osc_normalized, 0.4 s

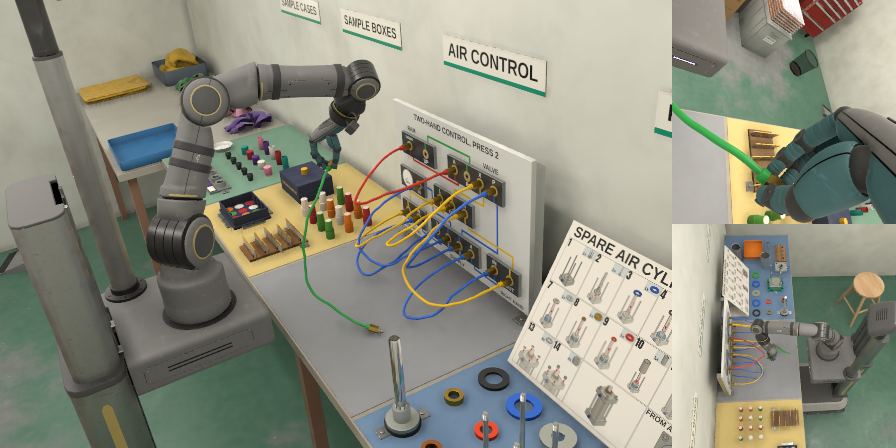R 424 95 314, 12 7 -99, -69 72 -3, 9, tips 14 29 105, 17 51 105, 3 50 104. Base. Camera -88 -1128 881, 34 81 -48, 89 -44 -12

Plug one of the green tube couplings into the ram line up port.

[0.442, -0.037, -0.017, 0.088, -0.108, -0.490, 1.00, 0.000, 0.000, 0.000, 0.000, 0.000, 0.000, 0.000, 0.000, 0.000, 0.000, 0.000, 0.000]
